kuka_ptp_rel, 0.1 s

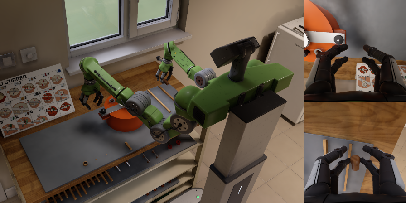R joints -3 38 50 16 141 119 -137, 690 -157 81, 11 2 -99, 18 -98 0, 37, tips 19 -27 147, 18 26 147, -18 19 149, -18 -20 149. L joints 24 37 72 8 114 155 2, 578 415 201, 0 0 -100, -4 100 0, 37, tips 18 26 147, 18 -26 147, -18 -27 147, -18 26 147. Torso joints 638. Base. Camera -628 958 1367, 59 -47 -65, -57 -82 7

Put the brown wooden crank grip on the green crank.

R: PTP_REL {A1 -1.61, A2 -8.28, A3 6.56, A4 5.72, A5 0.55, A6 -0.63, A7 1.60}
R: GRIP(37.4)
L: PTP_REL {A1 -0.03, A2 0.06, A3 -0.12, A4 0.04, A5 0.01, A6 -0.03, A7 0.05}
